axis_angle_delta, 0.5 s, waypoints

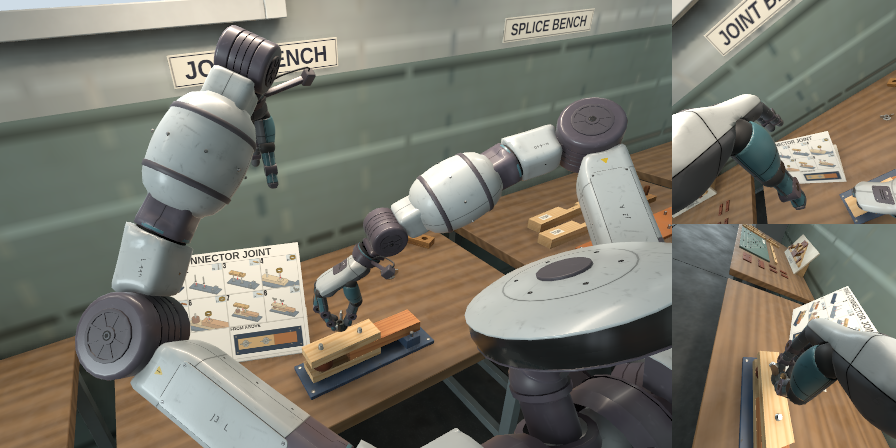R 616 80 1033, -2 0 -100, 48 88 -1, 11, tips 20 38 153, 34 69 155, 9 70 153. L 719 182 1407, 0 0 -100, -100 0 0, 119, tips 21 14 152, 30 -130 154, 6 -130 154. Base. Camera -76 387 1702, 80 -37 -48, -45 -89 -7

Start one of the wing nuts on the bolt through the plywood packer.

right position: 1.5 4.9 -2.8; rotation: 0.01 -0.04 -1.00 22.5; gripper: 0.0; thumb: 0.2 1.2 -0.3; index: -0.2 -1.0 -0.3; middle: 0.0 -0.3 -0.1
left position: 0.0 0.0 0.0; rotation: -0.56 -0.83 -0.08 0.1
base: 0.0 0.0 0.0
